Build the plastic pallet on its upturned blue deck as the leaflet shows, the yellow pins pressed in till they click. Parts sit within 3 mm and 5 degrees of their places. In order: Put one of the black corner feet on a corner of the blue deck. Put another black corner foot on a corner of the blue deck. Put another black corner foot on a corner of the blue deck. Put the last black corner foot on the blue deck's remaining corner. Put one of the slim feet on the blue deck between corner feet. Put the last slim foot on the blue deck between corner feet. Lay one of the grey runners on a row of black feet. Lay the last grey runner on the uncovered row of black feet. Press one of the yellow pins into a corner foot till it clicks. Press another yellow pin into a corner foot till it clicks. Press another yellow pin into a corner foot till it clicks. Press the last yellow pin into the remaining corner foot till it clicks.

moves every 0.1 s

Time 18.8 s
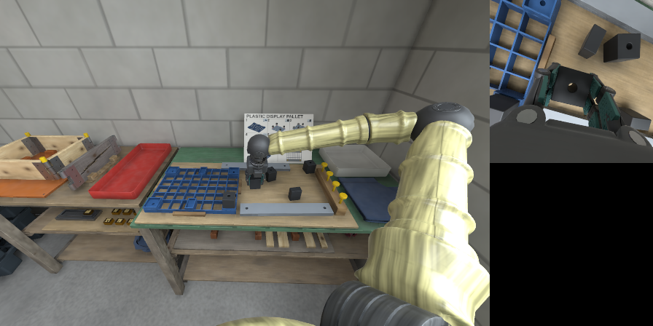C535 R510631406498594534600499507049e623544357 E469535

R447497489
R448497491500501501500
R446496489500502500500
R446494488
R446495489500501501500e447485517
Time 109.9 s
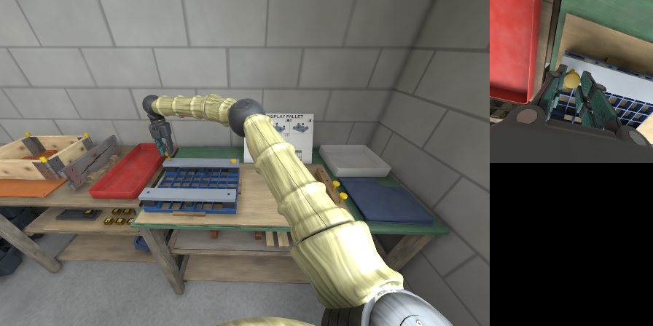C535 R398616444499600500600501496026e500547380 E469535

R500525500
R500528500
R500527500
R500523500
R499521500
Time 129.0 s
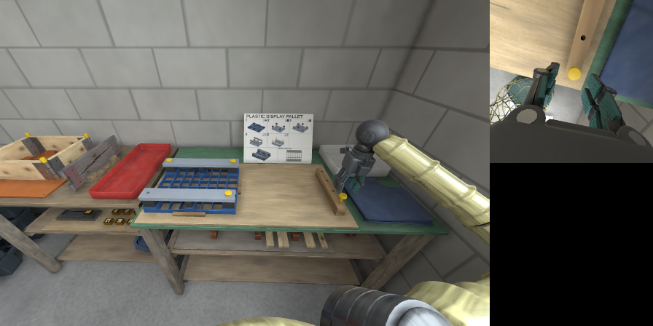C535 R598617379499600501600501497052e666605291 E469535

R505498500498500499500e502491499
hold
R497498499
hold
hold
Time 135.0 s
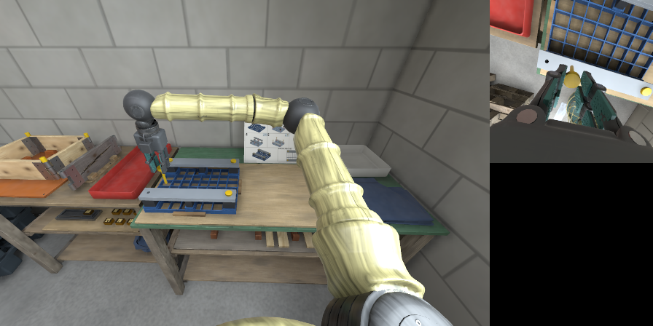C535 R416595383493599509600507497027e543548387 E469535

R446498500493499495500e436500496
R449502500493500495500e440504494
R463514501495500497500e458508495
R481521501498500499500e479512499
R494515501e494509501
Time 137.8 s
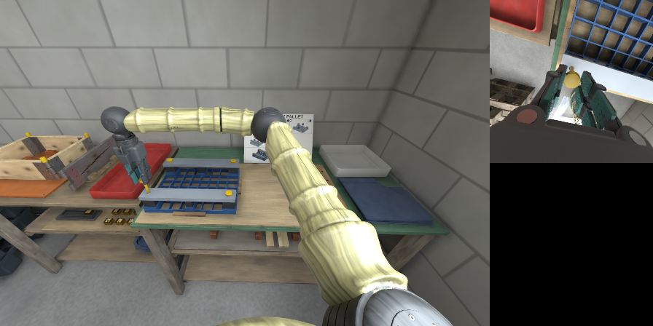C535 R397610384500600500600500497027e517556386 E469535

R499500499
hold
hold
R500507500500500500490
R500516500
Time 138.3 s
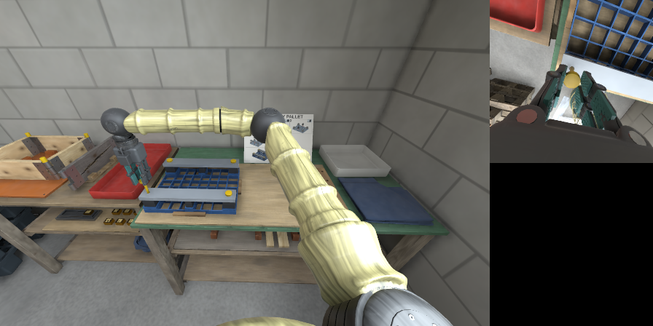C535 R397612384500600499600500497026e517556386 E469535

R499521500
R499520500
R500521499e501513502
R500526499
R499532501
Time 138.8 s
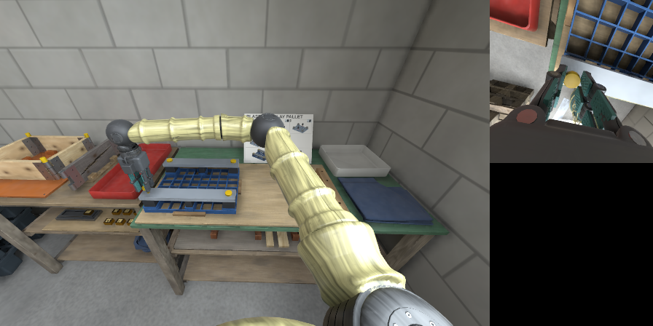C535 R397621383500600500600500497026e517561387 E469535

R499528501
R499524499
R499521499
R499516500
R499517500
hold
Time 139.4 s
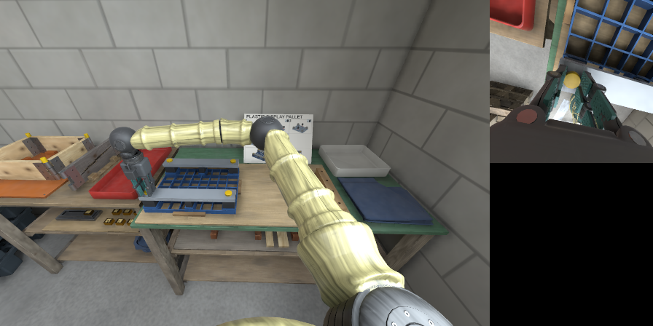C535 R396626384500600501600500497026e516563388 E469535

R499517500499500500500
R499516500
R499512500
R500507500
R500503500
R500499500
hold
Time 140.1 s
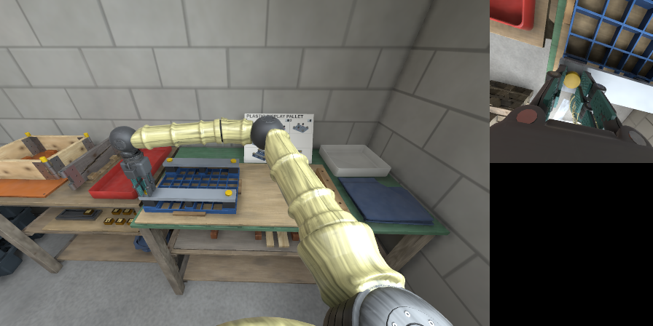C535 R397626383500600500600500497026e517563387 E469535

hold
R499499499500500500524
hold
R500499500
hold
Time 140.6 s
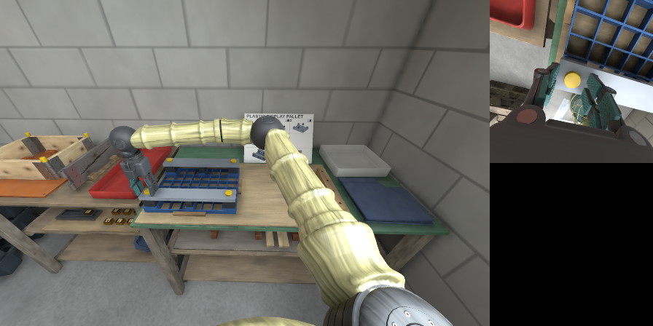C535 R397625383500600500600500497051e517563387 E469535

R500494500
R500483499e499494499
R503472497503500500500e503488499
R508463493508500500500
R511462490513500499500
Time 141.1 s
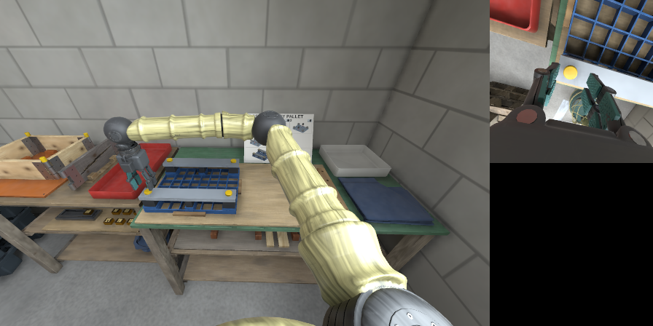C535 R398615382499600505600501497051e519557387 E469535

R514467489516500499500
R514472489516500499500
R514475490514500499500
R511480491512500499500
R507486493508500499500
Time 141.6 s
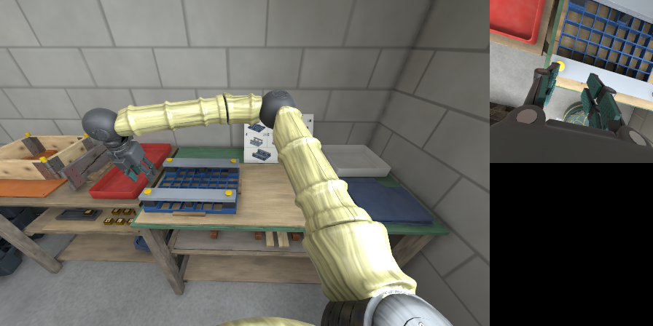C535 R405600377500595532600500497051e523541384 E469535

R503493497504501499500
R501498500
R500500500500500500500
hold
hold
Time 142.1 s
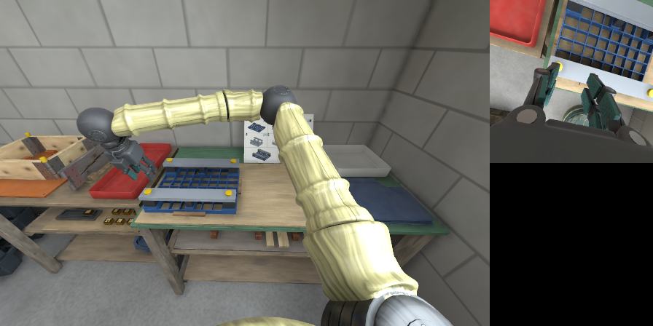C535 R406598376501594535600500497051e523539383 E469535

hold
hold
hold
hold
hold
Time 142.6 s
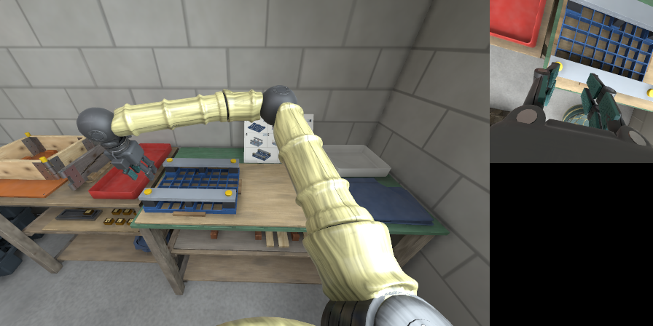C535 R406598376501594535600500497051e523539383 E469535

hold
hold
hold
hold
hold
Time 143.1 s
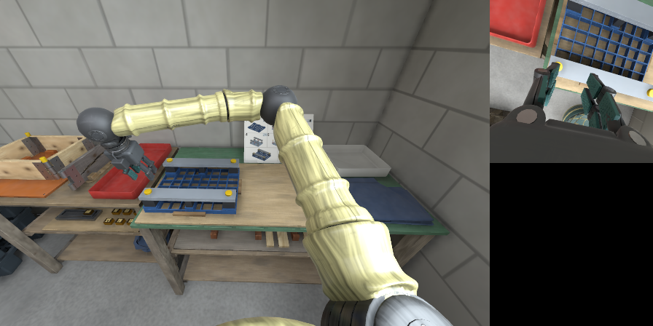C535 R406598376501594535600500497051e523539383 E469535

done
